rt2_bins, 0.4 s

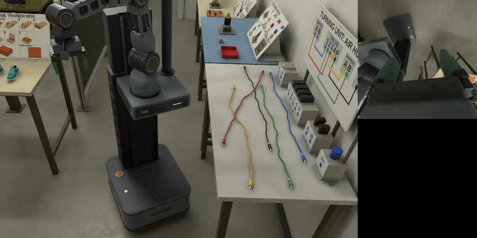R 218 -337 1255, 0 0 -100, 0 -100 0, 94. Base. Camera 1301 -407 1843, -70 34 -63, 41 91 3

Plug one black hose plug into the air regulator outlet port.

0 128 128 128 128 128 128 0 162 132 179
